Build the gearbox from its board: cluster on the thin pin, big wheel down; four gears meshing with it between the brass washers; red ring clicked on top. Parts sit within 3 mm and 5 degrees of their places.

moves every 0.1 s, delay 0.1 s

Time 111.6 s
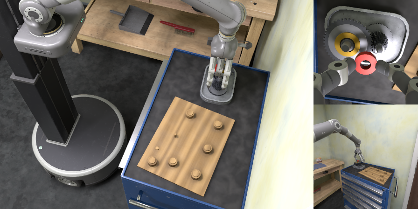C557 R571767471499600500483500402030t500472675i530594676m500525677r470594676e480668489

R509503512500498500500
hold
hold
R499499499501500499500
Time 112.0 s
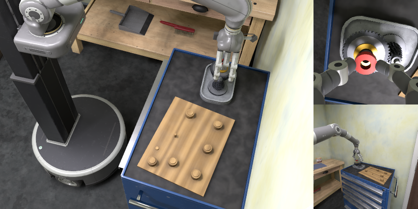C557 R577768478499600500487500401030t500472675i530594676m500525677r470594676e483673492

hold
hold
R500501501
R500503501
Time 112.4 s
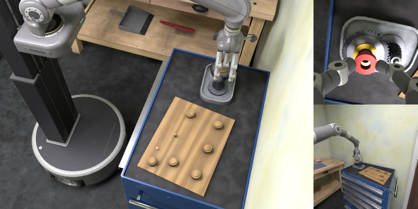C557 R576768477500600501487501401030t500472675i530594676m500525677r470594676e482672492

R500507500499500500500
R500510500
R500511500
R500511500
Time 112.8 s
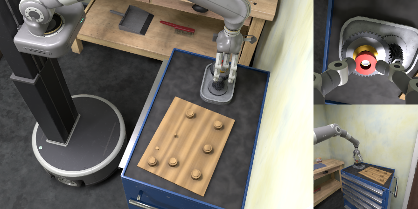C557 R576771478500600500487500401030t500472675i530594676m500525677r470594676e483673492

R500513500
R500514500
R500516500
R500521500
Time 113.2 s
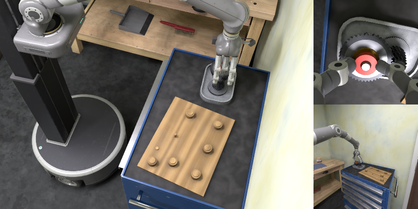C557 R576775478501600500487500401030t500472675i530594676m500526677r470594676e484675492

R500523499
R500523499
R500524500
hold
